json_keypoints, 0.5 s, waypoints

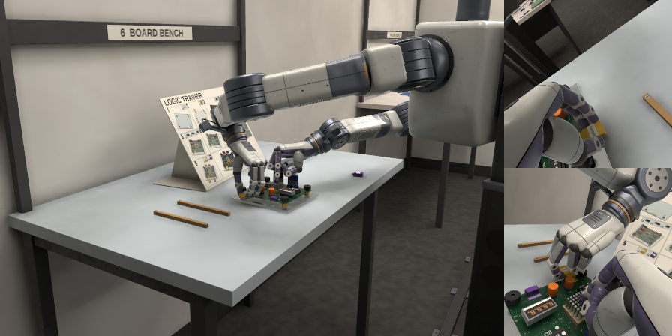R 412 271 53, -9 58 -81, 65 65 39, 0, tips 21 44 81, 17 48 125, 6 44 74, -10 40 66, -23 39 60. L 426 372 35, -7 15 -99, 98 20 -3, 16, tips 19 -31 125, 25 -62 126, 7 -61 125, -10 -43 56, -22 -42 51. Base. Camera -503 1125 433, 74 -62 -27, -64 -77 0
{"right": {"points": [422.6, 201.6, 150.3, 405.4, 264.6, 49.1, 418.4, 277.6, 57.0], "thumb": [21.1, 44.2, 80.6], "index": [17.1, 48.2, 124.6], "middle": [5.9, 43.6, 74.4], "ring": [-10.2, 40.2, 66.0], "little": [-22.6, 38.7, 59.9]}, "left": {"points": [434.0, 353.7, 152.9, 443.8, 375.7, 34.0, 408.5, 368.5, 35.2], "thumb": [18.5, -30.6, 124.7], "index": [24.5, -61.9, 125.9], "middle": [7.0, -61.4, 125.0], "ring": [-9.9, -43.1, 56.0], "little": [-22.0, -42.0, 51.0]}, "base": [0.0, 0.0, 0.000]}

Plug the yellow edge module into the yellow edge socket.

{"right": {"points": [424.0, 204.1, 133.5, 405.8, 265.1, 31.3, 418.9, 278.2, 38.8], "thumb": [20.9, 43.6, 80.9], "index": [16.1, 50.8, 124.6], "middle": [6.0, 43.8, 74.5], "ring": [-10.2, 40.2, 66.7], "little": [-22.6, 38.4, 60.1]}, "left": {"points": [436.3, 357.6, 152.5, 449.2, 379.0, 33.1, 406.6, 369.4, 34.8], "thumb": [18.6, -25.7, 124.9], "index": [24.3, -66.5, 126.0], "middle": [6.9, -66.2, 125.3], "ring": [-10.0, -43.3, 55.9], "little": [-21.7, -42.0, 50.9]}}
